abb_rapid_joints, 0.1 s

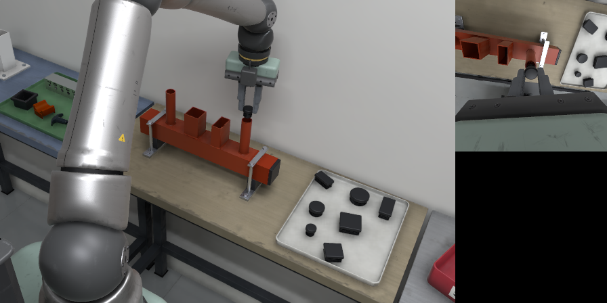R joints -28 42 -35 84 25 62 -27, 624 57 231, 0 0 -100, 26 -97 0, 22. Torso joints 540. Base. Camera -268 -363 882, 69 36 -63, 50 -86 6
MoveAbsJ [-28.0,41.8,-34.9,84.2,25.4,62.1,-27.1], vmax, fine, tool0;
g_MoveTo 22.2;
Set_torso [539.7];
Set_base [0.0,0.0,0.0];

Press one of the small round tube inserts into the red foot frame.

MoveAbsJ [-28.1,42.0,-34.7,83.9,25.3,62.2,-27.1], vmax, fine, tool0;
g_MoveTo 12.4;
Set_base [0.0,0.1,0.0];
